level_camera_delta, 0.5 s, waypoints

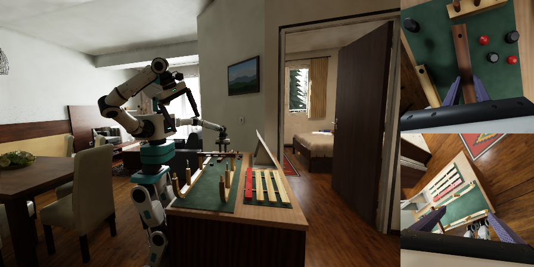R -68 58 835, 33 91 25, -74 42 -53, 128. L 193 462 1684, 0 100 0, 93 0 -37, 34. Base. Camera 504, -1 14 99, 100 5 0

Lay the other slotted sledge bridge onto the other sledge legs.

R499500499 L475382352500539500490 B500500500
